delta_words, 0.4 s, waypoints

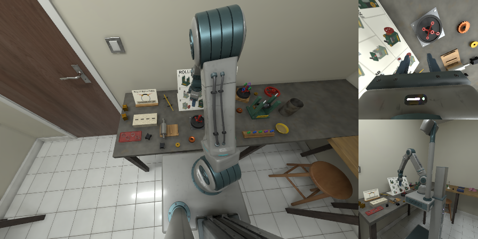R 102 602 514, 1 100 0, -33 1 -94, 46. Base. Camera 1565, 0 85 53, 100 0 0

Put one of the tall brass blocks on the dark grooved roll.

R left 126 down 14 near 8 ccw 31 B500500500
